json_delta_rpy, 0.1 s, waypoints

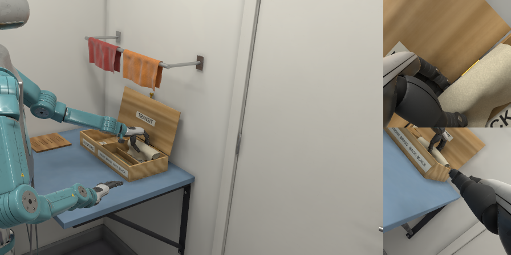R 364 -153 850, 34 23 -91, 75 52 41, 30, tips 56 104 74, 27 144 97, 5 154 102. L 680 240 877, 41 7 -91, -90 -14 -42, 32, tips 16 -21 125, 21 -68 126, 4 -67 126. Base. Camera -52 -1382 1675, 49 80 -36, 87 -49 9

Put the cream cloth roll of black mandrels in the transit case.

{"right": {"position": {"x": -0.4, "y": -0.1, "z": 0.2}, "grip": 0.32, "thumb": {"thumb_x": 0.0, "thumb_y": -0.1, "thumb_z": -0.5}, "index": {"index_x": -0.3, "index_y": 0.1, "index_z": -0.5}, "middle": {"middle_x": 0.3, "middle_y": -0.5, "middle_z": -0.1}}, "left": {"position": {"x": -1.7, "y": -0.3, "z": -6.3}, "rotation": {"roll": 0.0, "pitch": -0.1, "yaw": 1.1}, "grip": 0.18, "thumb": {"thumb_x": 2.1, "thumb_y": -36.9, "thumb_z": -13.0}, "index": {"index_x": -0.8, "index_y": 23.0, "index_z": -7.9}, "middle": {"middle_x": 1.0, "middle_y": 13.3, "middle_z": -4.9}}}
